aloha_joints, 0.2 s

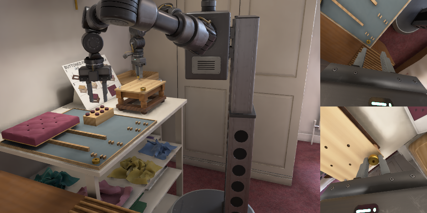R joints 109 47 -125 106 -67 7 -79, 495 -372 159, 0 0 -100, 72 -70 0, 29. L joints 127 57 -126 121 -77 14 72, 429 401 255, 0 -1 -100, -98 -22 0, 41. Torso joints 776. Base. Camera -19 1352 575, 21 -92 -33, -98 -21 -3
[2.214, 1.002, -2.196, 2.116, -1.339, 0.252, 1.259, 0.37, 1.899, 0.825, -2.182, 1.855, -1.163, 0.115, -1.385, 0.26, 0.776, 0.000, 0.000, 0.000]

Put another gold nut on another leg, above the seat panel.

[2.214, 1.001, -2.196, 2.117, -1.339, 0.252, 1.260, 0.37, 1.890, 0.823, -2.184, 1.850, -1.157, 0.109, -1.387, 0.17, 0.776, 0.000, 0.000, 0.000]
